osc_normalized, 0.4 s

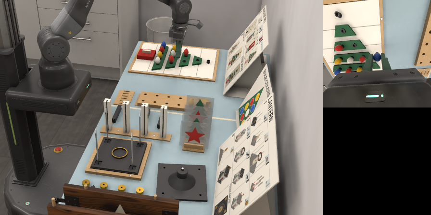R 553 225 114, 0 -1 -100, 0 -100 1, 23. Base. Camera 760 -1529 1041, -13 81 -57, 98 17 2

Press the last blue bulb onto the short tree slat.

[0.102, 0.490, -0.089, 0.000, 0.000, 0.000, 1.00, 0.000, 0.000, 0.000]
